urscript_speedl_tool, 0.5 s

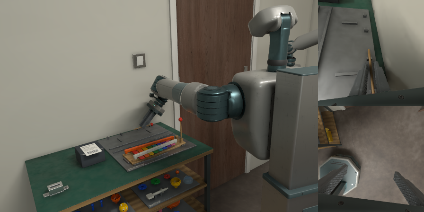R 689 390 1339, 0 100 0, 97 0 26, 128. L -141 587 1486, -64 74 -20, -53 -24 81, 17. Base. Camera 1421, -2 30 95, 100 6 0

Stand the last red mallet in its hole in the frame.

speedl(in_tool([0.000, 0.000, 0.000, 0.00, 0.00, 0.00]), a=5) # right
rq_move(0) # right
speedl(in_tool([0.000, -0.001, 0.003, -0.01, -0.01, -0.01]), a=5) # left
rq_move(254) # left
set_base([0.000, 0.000, 0.000])
